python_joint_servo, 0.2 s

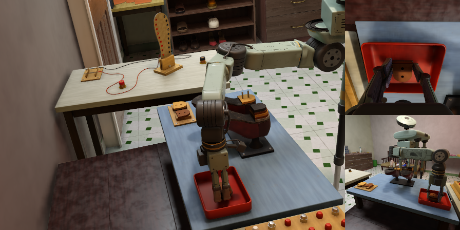R joints -20 101 -95 70 -78 89 -110, 582 517 33, 0 0 -100, 33 -94 0, 50. Torso joints 518. Base. Camera 474 1364 757, 21 -85 -48, -98 -16 -13
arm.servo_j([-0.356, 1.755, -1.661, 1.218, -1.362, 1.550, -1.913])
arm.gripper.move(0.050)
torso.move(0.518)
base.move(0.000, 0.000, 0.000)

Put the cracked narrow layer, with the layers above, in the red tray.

arm.servo_j([-0.355, 1.745, -1.667, 1.223, -1.370, 1.538, -1.910])
arm.gripper.move(0.041)
